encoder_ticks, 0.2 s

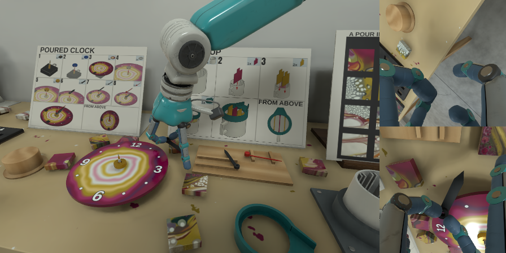R joints 82 54 -99 106 67 -55 -15, 488 -210 934, 29 5 -95, -6 100 3, 8, tips 0 -11 111, 82 0 119, 0 11 111, -78 0 121. L joints 36 37 -31 120 36 -98 87, 481 203 1005, 50 -9 -86, -74 -57 -36, 32, tips 0 26 122, 19 0 91, 0 -20 123, -19 0 91. Torso joints 534. Base. Head -34 27. Camera 152 -50 1157, 74 -49 -45, -55 -83 0
2979,2662,921,3253,2813,1426,1880,8,0,-11,111,82,0,119,0,11,111,-78,0,121,2454,2468,1699,3411,2453,932,3037,32,0,26,122,19,0,91,0,-20,123,-19,0,91,534,0,0,2048,1667,2355

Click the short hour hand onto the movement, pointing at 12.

3004,2638,899,3259,2792,1444,1710,0,0,-7,109,86,0,116,0,4,107,-78,0,121,2453,2468,1699,3411,2453,932,3037,32,0,25,122,20,0,91,0,-20,122,-20,0,91,534,0,0,2048,1667,2355
